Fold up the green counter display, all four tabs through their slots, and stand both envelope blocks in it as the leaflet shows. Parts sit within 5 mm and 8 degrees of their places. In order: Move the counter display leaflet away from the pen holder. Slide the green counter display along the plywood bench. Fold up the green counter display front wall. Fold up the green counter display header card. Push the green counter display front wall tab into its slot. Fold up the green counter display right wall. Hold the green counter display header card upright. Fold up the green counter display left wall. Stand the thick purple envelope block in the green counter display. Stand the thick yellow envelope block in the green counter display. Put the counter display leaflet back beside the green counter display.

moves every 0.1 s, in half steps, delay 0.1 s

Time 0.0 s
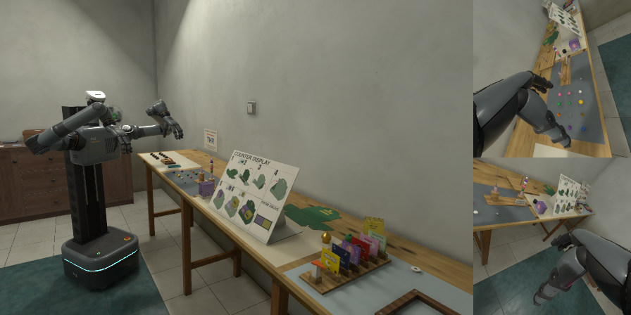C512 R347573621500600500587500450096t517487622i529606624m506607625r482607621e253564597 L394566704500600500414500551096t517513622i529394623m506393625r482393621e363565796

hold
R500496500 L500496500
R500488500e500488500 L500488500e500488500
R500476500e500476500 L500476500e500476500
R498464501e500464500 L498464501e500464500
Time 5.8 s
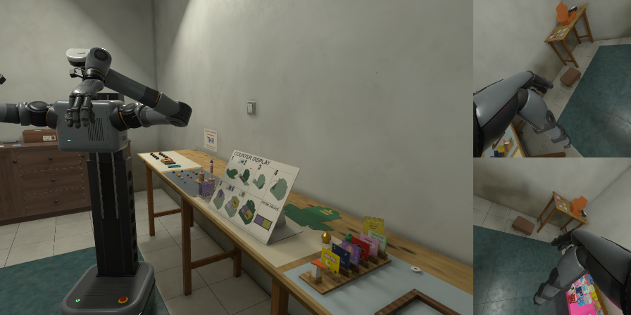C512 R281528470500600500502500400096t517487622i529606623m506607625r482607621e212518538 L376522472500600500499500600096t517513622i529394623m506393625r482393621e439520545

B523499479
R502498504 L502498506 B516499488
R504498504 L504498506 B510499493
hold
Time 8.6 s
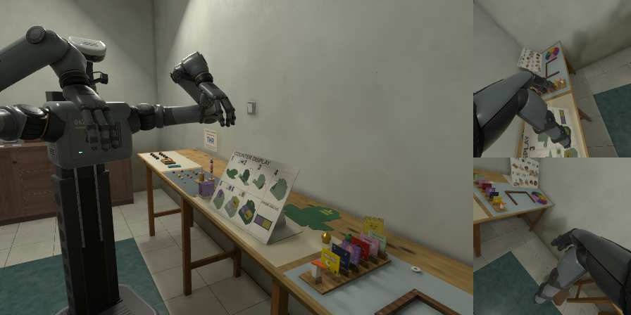C512 R423528421500600500577500436096t517487622i529606623m506607625r482607621e326518412 L482521495500600500423500564096t517513622i529394623m506393625r482393621e467520590

B539504581
B538504579
R496498502 B537504579
B536504578
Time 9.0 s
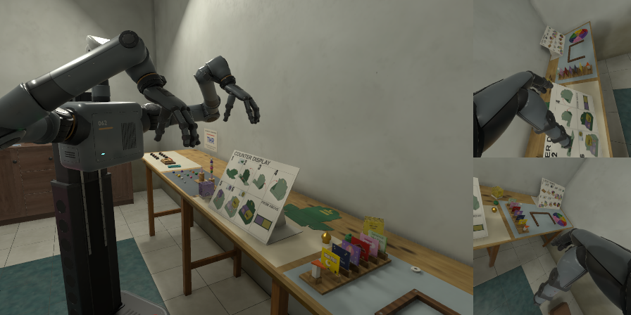C512 R466528435500600500591500458096t517487622i529606623m506607625r482607621e374518403 L505521522500600500410500543096t517513622i529394623m506393625r482393621e465520610

B535504574
B534504571
B532504569
B530503565
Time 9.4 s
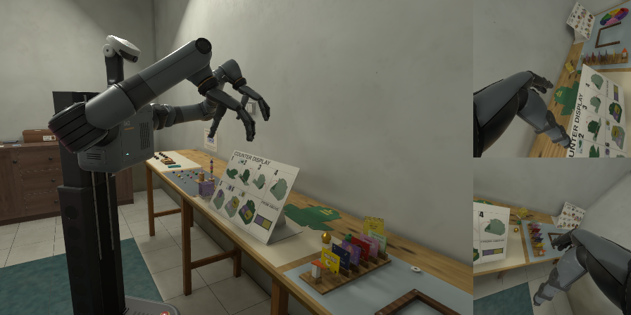C512 R500528458500600500598500481096t517487622i529606623m506607625r482607621e420518405 L518521552500600500402500520096t517513622i529394623m506393625r482393621e458520628

L496498500 B529503560
R498498500 B527503555
B526503552
L500500500 B523502544
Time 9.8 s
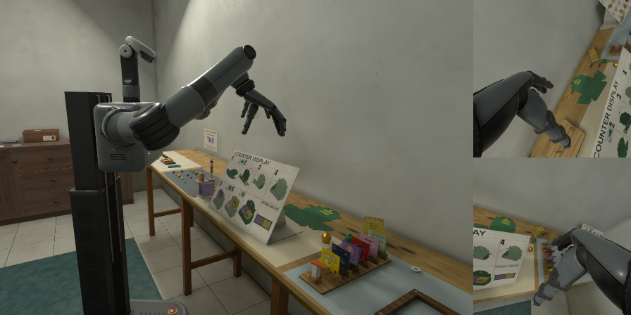C512 R525528484500600500600500501096t517487622i529606623m506607625r482607621e457518415 L522521579500600500400500499096t517513622i529394623m506393625r482393621e449520642

R498500498 B521502539
B518502535
R496498497 B516502532
L498498498 B514502526
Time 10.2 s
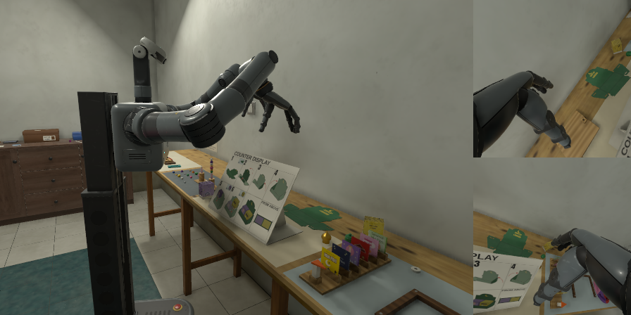C512 R539528504500600500599500515096t517487622i529606623m506607625r482607621e481518427 L523521598500600500401500485096t517513622i529394623m506393625r482393621e442520650

B511501521
R498500498 B508501515
L499500496 B506501511
B503501507
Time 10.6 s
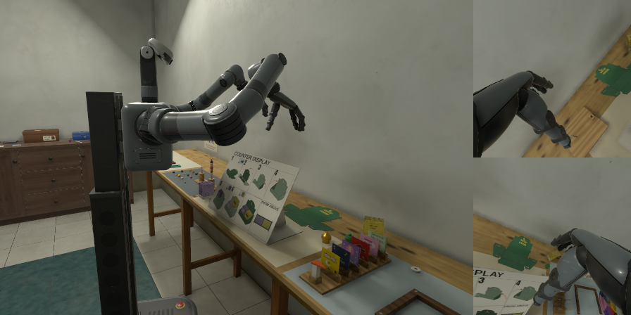C512 R545528516500600500597500523096t517487622i529606623m506607625r482607621e493518434 L523521608500600500402500478096t517513622i529394623m506393625r482393621e438520654

hold
hold
L498498499
hold
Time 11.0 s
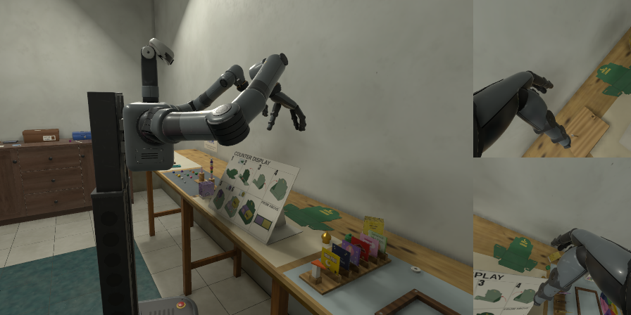C512 R546528517500600500597500523096t517487622i529606623m506607625r482607621e495518435 L523521609500600500403500477096t517513622i529394623m506393625r482393621e438520654

hold
hold
hold
hold
